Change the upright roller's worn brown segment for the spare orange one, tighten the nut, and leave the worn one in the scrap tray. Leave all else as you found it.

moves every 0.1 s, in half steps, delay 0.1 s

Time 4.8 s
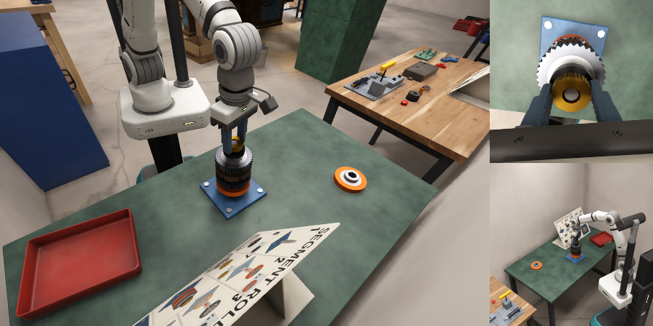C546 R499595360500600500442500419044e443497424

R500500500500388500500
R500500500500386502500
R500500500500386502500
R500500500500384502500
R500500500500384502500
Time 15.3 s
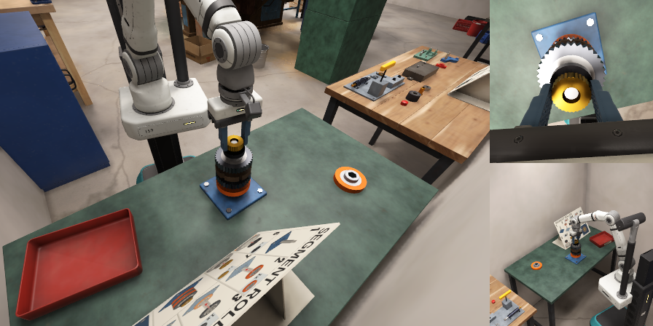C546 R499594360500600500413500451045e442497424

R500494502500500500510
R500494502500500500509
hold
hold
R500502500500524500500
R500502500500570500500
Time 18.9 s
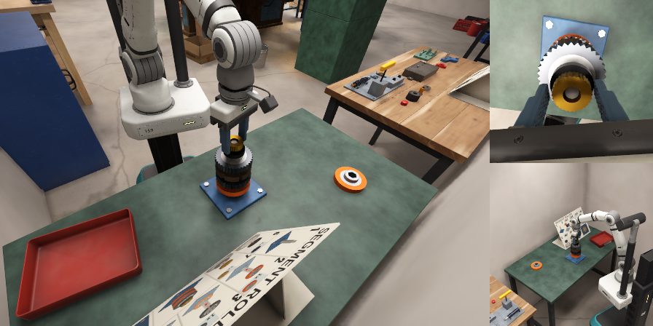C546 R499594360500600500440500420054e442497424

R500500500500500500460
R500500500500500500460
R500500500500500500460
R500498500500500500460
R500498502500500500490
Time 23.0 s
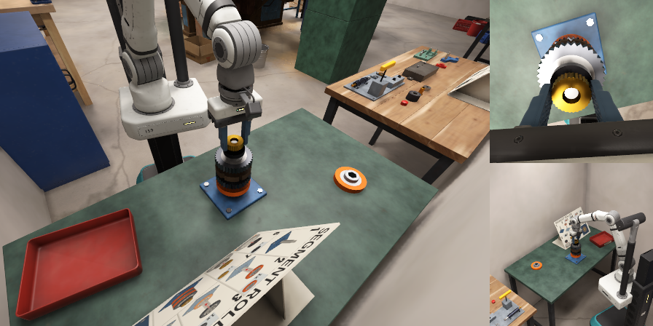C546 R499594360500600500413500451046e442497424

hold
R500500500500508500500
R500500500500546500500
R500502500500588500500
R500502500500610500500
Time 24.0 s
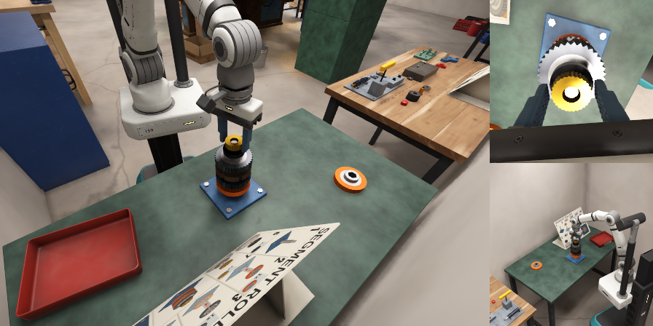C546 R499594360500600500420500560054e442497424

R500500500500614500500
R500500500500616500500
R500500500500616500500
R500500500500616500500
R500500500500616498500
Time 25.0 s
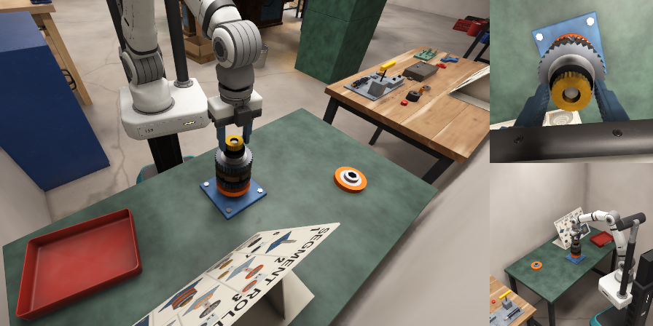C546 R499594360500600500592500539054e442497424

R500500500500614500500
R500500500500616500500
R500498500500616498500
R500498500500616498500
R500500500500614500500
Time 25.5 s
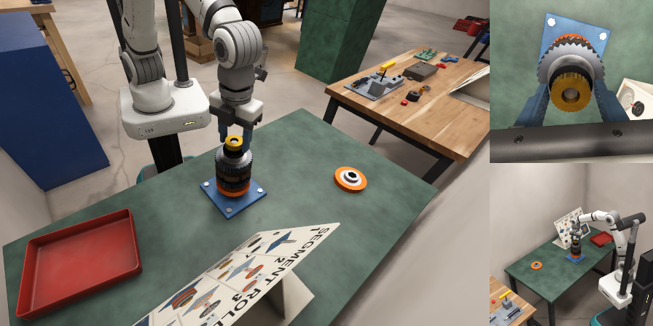C546 R499594360500600500580500440054e442497424

R500500500500614500500
R500500500500616500500
R498498502500616500500
R500500500500616500500
R500500500500608500500
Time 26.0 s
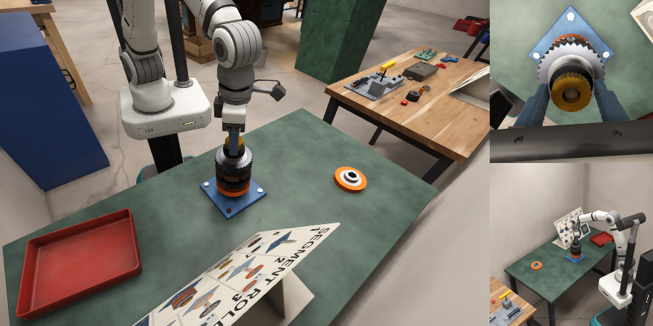C546 R499594360500600501488500401054e443497424

R500500500498568500500
R500500500498526500500
hold
R500500500500500500460
R500500500500500500460
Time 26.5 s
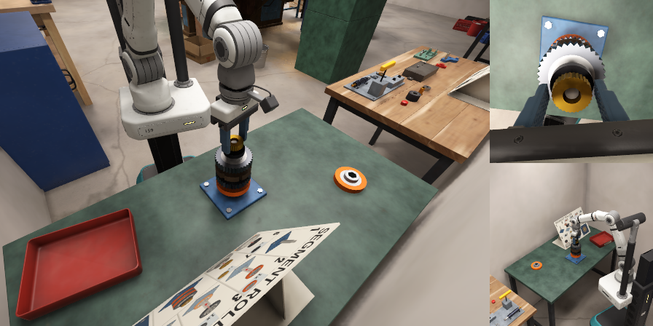C546 R499594360500600500440500420054e443497424

R500498500500500500460
R500498500500498500460
R500498502500498500490
R500498502500500500490
R500498502500492500490
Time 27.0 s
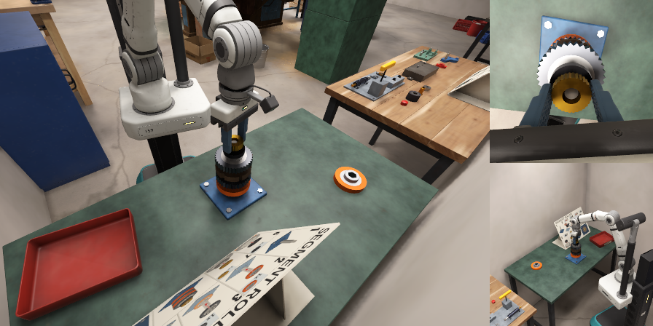C546 R499594360500600500441500419045e443497424

R500498502500454500500
R500498502500412500500
R500498502500390500500
R500498500500384500500
R500498500500384500500
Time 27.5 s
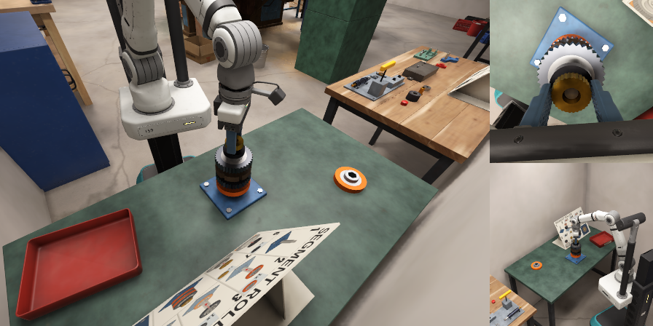C546 R499594360500600500489500401045e442497424

R500498500500384502500
R500498500500384502500
R500498500500384502500
R500498500500386502500
R500498500500386502500
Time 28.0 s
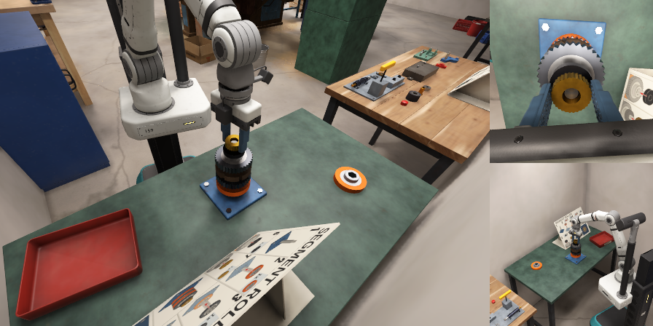C546 R499594360500600500581500441045e442497424

R500498500500384502500
R500498500500384502500
R502498500500384502500
R502498500500384502500
R502498500498384502500
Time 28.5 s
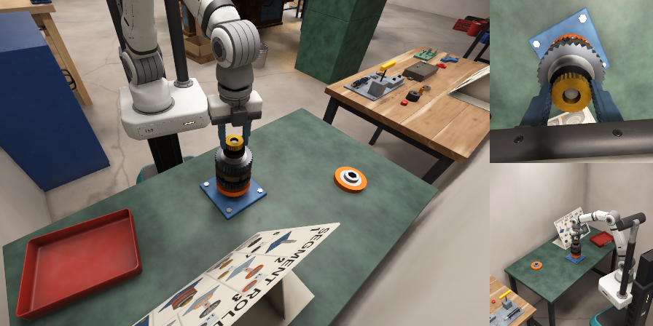C546 R499594360501600500592499540045e442497424

R502498500498384502500
R502498500498384500500
R502498500498386500500
R502498500498386500500
R502498500498384500500
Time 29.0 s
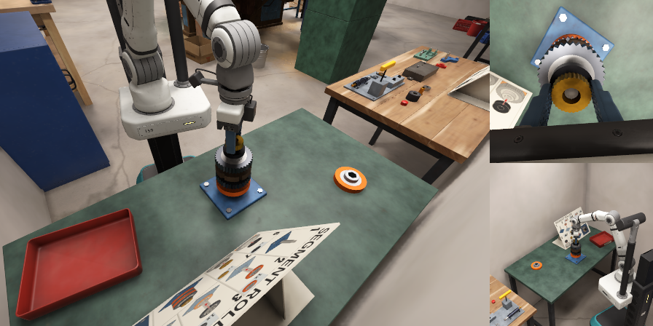C546 R499594360500600501511499599045e442497424

R502498500498384500500
R502498502498384500500
R502496502498384500500
R502496502498384500500
R502496502500384500500
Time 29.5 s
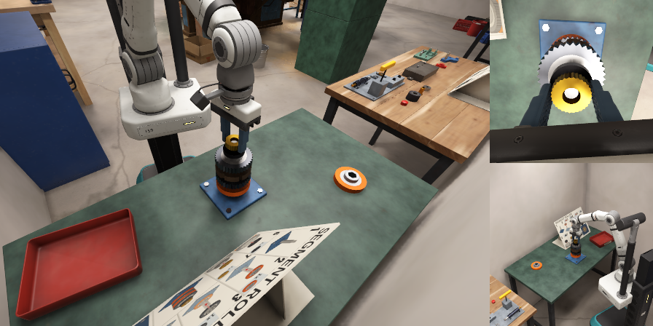C546 R499594360500600500420499559045e442497424

R502494502500384500500
R502494502500386500500
R500494502500392500500
R500494502500430500500
hold
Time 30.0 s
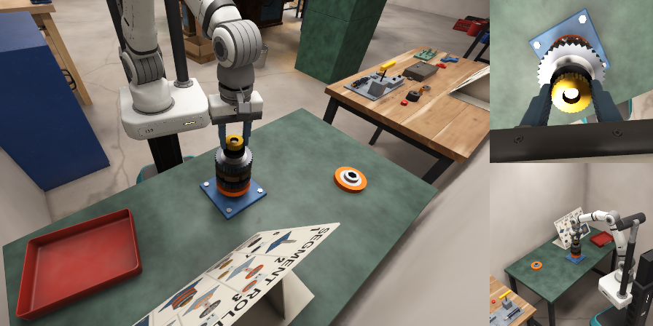C546 R499594360500600500407500462045e442497424

R500494502500496500500
hold
R500494502500500500510
R500494502500500500509
hold
hold
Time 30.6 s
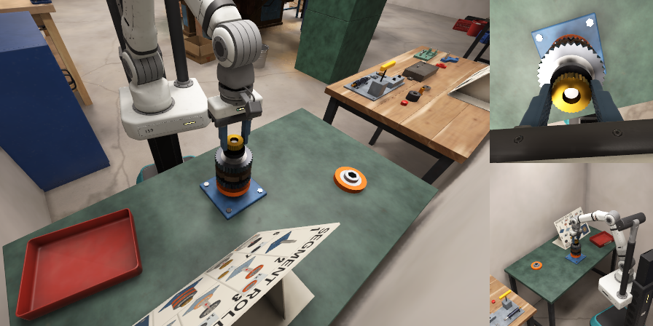C546 R499594360500600500413500451046e442497424

R500498500500508500500
R500502500500542500500
R498502500500582500500
R498502500500602500500
R500502500500606500500
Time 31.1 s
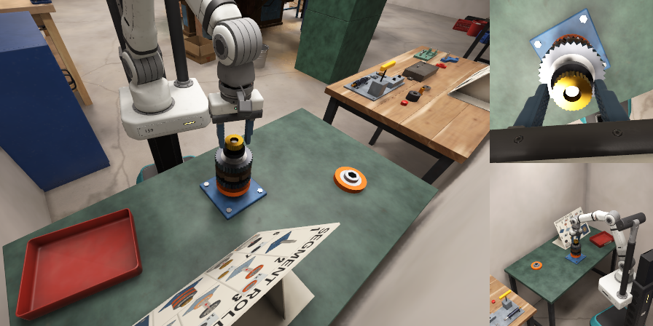C546 R499593360500600500402500479054e442496425

R500502500500606500500
R500502500500606500500
R500500500500606498500
R500500500500606498500
R500500500500606500500
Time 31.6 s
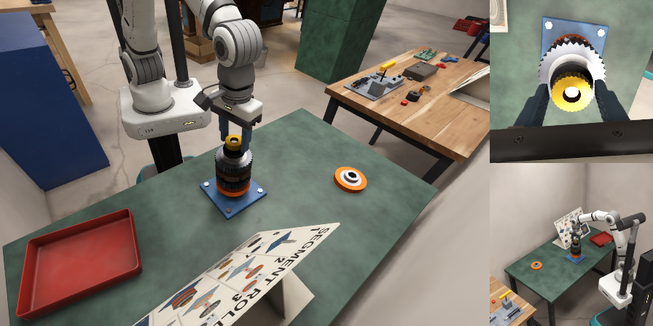C546 R499594360500600500427500568054e442497424

R500500500500606500500
R500500500500606500500
R498500500500606500500
R500500500500608500500
R500500500500608498500
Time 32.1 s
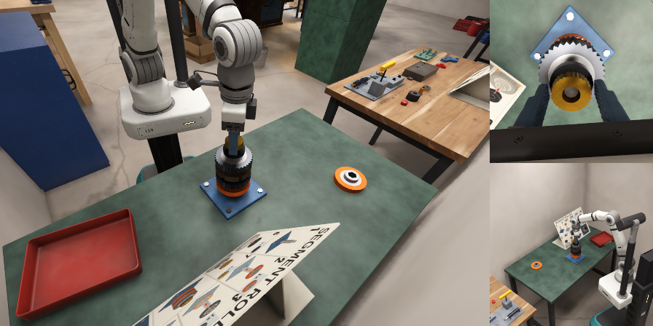C546 R499594360500600500514500599054e442497424

R500498502500606498500
R500498500500606500500
R500500500500606500500
R500502500500598500500
R498500500500564498500
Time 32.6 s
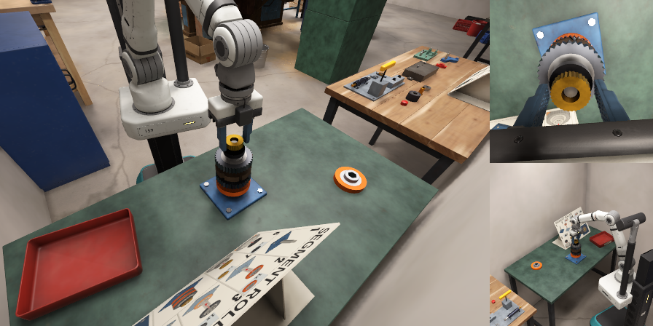C546 R499594360500600500590500544054e442497424

R500498500
R500498500500504500500
R500500500500500500460
R500500500500500500460
R500500500500500500460
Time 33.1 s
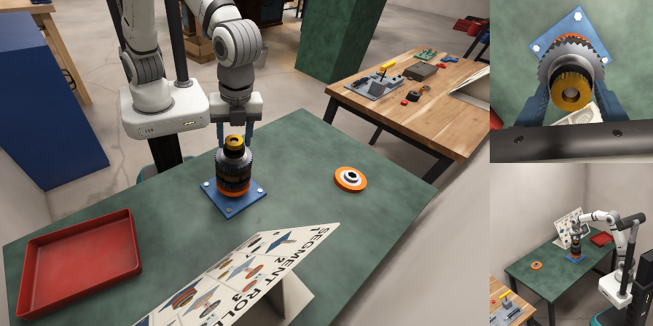C546 R499594360500600500599500517054e442497424

R500500502500498500460
R500500502500498500490
R500500502500500500490
R500500502500494500490
R500500502500458500500
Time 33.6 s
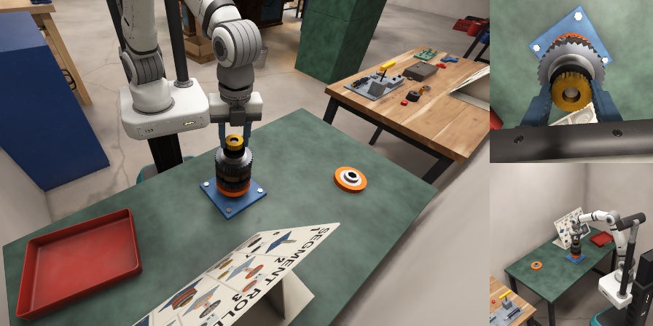C546 R499594360500600500598500517045e442497424

R500500502500420500500
R500500502500400500500
R500498502500394502500
R500498502500394502500
R500498500500394502500
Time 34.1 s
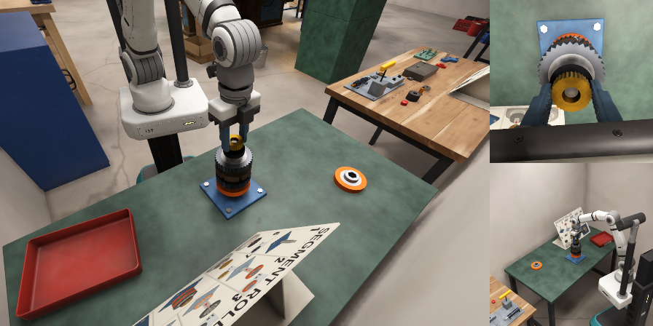C546 R499594360500600500567500575045e442497424

R500496500500396500500
R500496500500396500500
R500496500500396500500
R500494500500396500500
R500494500500396500500
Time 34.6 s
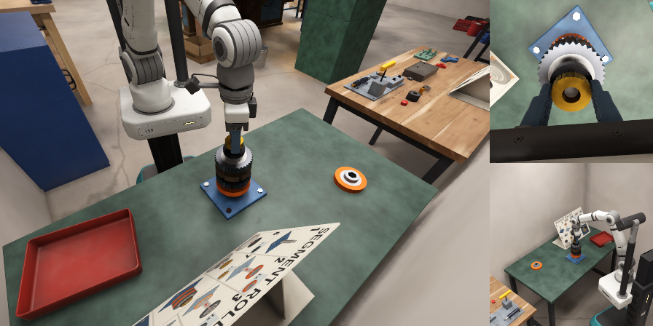C546 R499594360500600500478500598045e442497424

R500494500498402500500
R500496500500436500500
hold
R500498500500496500500
hold
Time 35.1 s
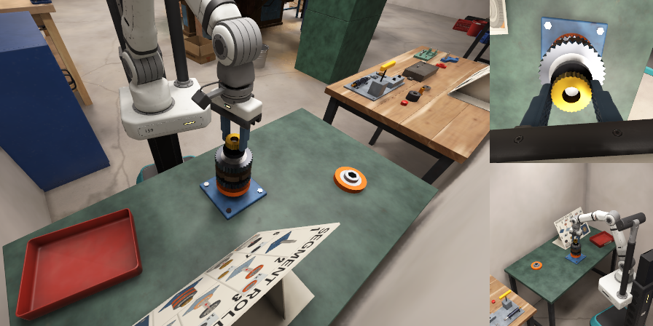C546 R499593360500600501423500564045e442497424

hold
R500490500
R498480500
R498474500
R500476500
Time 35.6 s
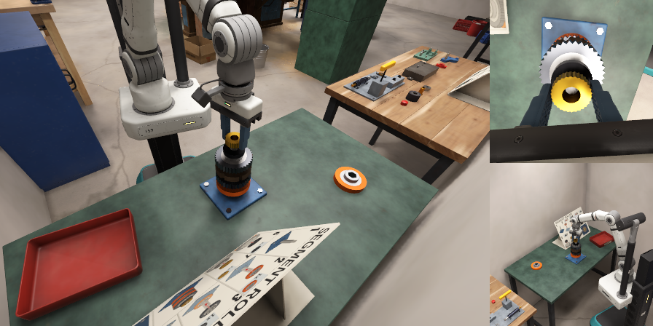C546 R499591360500600500423500564045e442496425

R500484502
hold
R500498500
hold
hold
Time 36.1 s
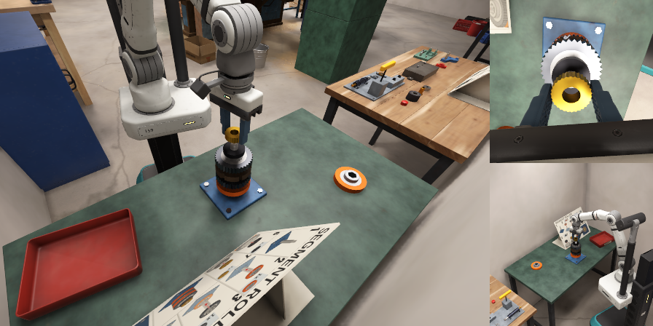C546 R499588360500600500423500564045e441496426

hold
R501496514500504500500
R502494530500510500500
R505498554500520500500
R506504570500528500500
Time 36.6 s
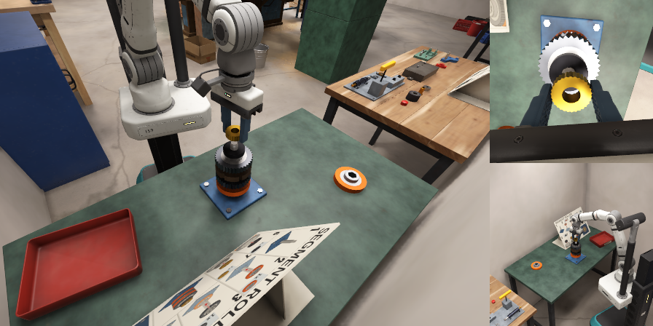C546 R499588363500600500425500566045e440495428

R506520580500534500500
R506534582500538500500
R505552576502538500500
R506564570502538500500
R507578564502538500500
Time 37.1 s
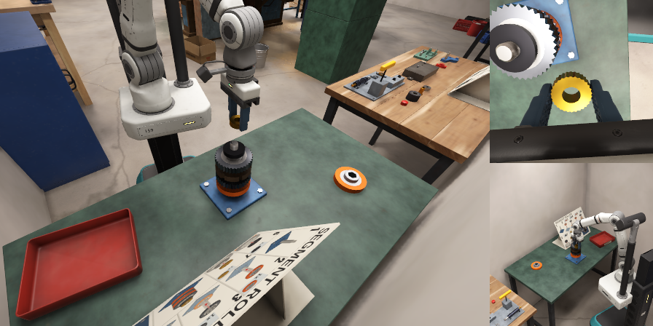C546 R501595383500600500448500586045e438492437

R506586560500538500500
R504594552500536500500
R505596546500536500500
R504600540502534500500
R504600532500530500500
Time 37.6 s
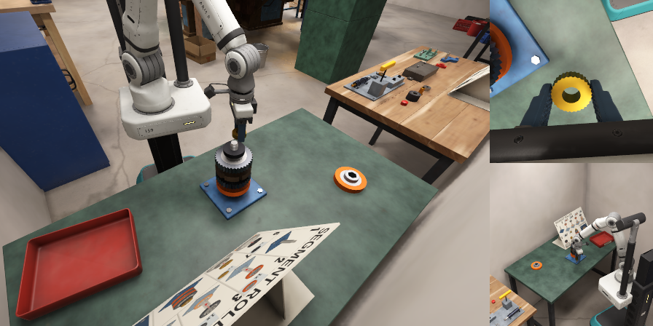C546 R502618398500600500480500598045e446494435

R502590520500522498500
R502572510500514498500
R498548502
R500530500
R500514500
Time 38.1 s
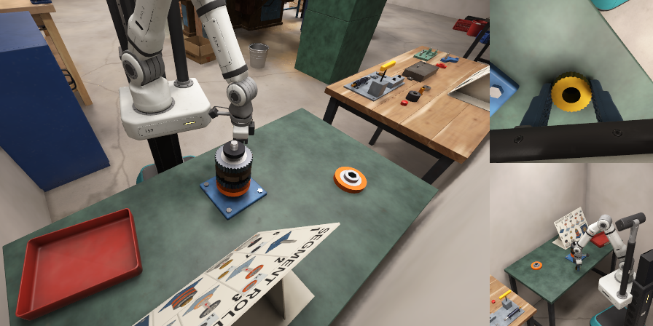C546 R502639403500600500498500600045e459502429

hold
hold
R500506500
R500502500500500502519
hold
hold
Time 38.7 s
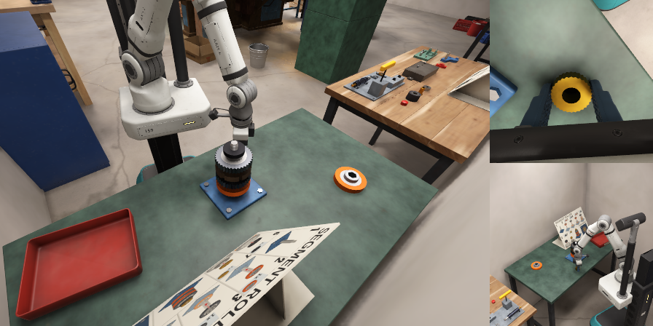C546 R502640403500600500498500600045e459502429

hold
hold
hold
R500496500500500500512
R500488500
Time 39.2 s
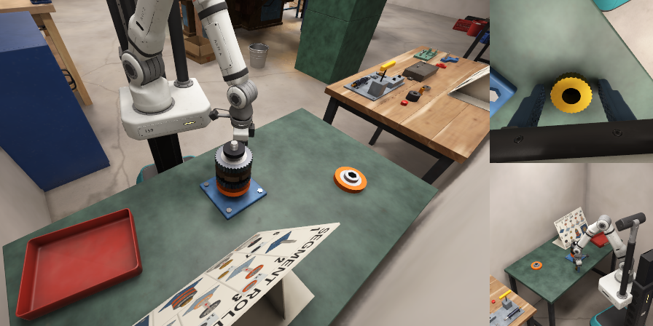C546 R502640403500600500498500600068e460502429

R498474500500502498500
R499450494499506496500
R498430488499510496500
R498414478497516495500
R498408470494524491500
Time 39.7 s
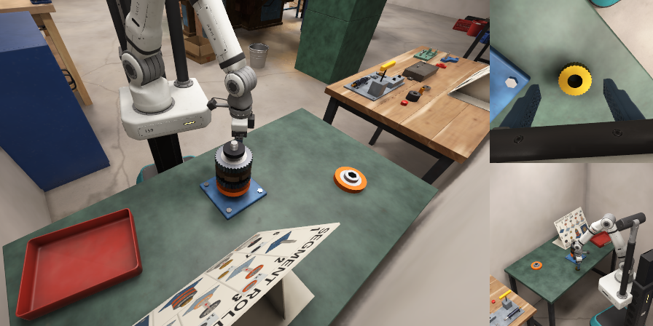C546 R502628401502600499503500600076e452498432

R499408464494530489500
R498412460495532487500
R498416458495532487500
R495420456493532487500
R497426454493532487500
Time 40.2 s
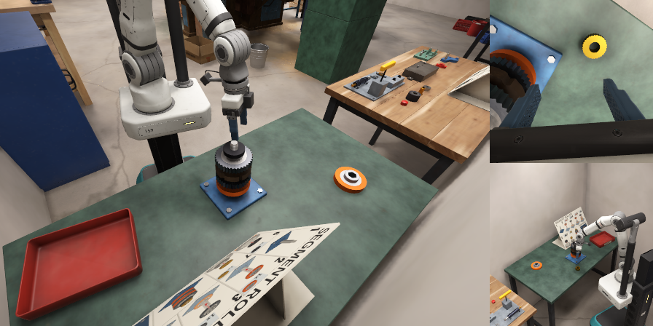C546 R502605391512599493530503595076e437491440

R498430449493532487500
R497436444493532487500
R494442440493532487500
R493452432493532487500
R494466428493532487500
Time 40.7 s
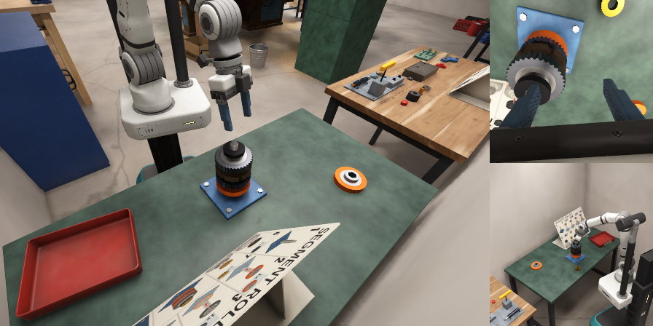C546 R501588376520596482557503582076e429489444

R493486426496530489500
R495502432496526489500
R497514452496518493500
R497518476497510496500
R498512492498504498500
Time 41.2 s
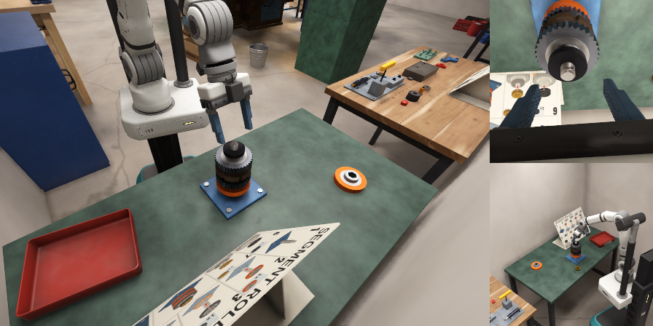C546 R500587360524594474574500567076e430490439

hold
hold
R500500502
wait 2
R500508500
R500518500
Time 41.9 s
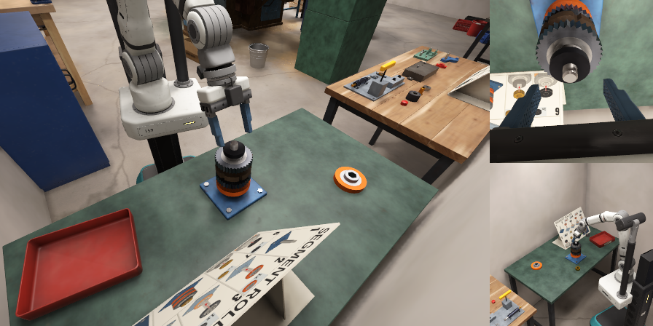C546 R500588360524593473575500566076e431490438

R500534500
R500542500
R500538500
R500526500
hold
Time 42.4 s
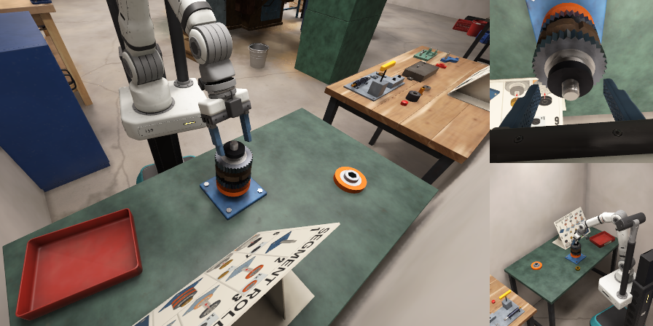C546 R500596360524593473575500566076e433491435

hold
hold
R500500500500500500460
R500500500500500500460
R500500500500500500460
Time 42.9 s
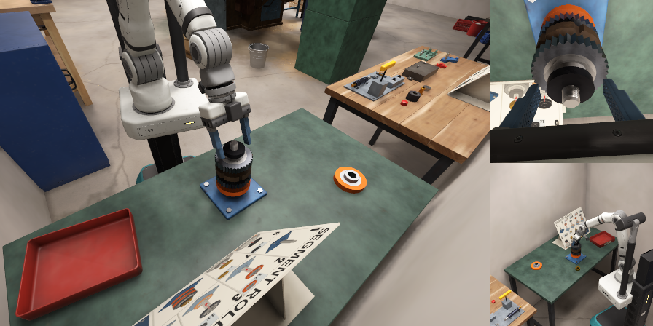C546 R500598360524593473575500566076e434491434

R500498500500500500460
R500500500500500500460
R500500500500500500460
R500500500500500500490
R500500500500500500490
R500496500500500500490
R500486500
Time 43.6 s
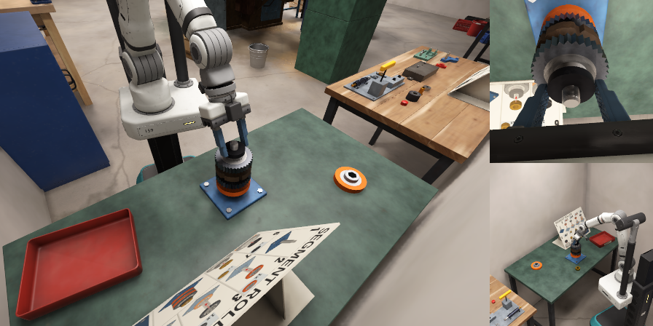C546 R500598360524593473575500566055e434491434

R500472500
R498456502
R498454502
R500462500
R500478500
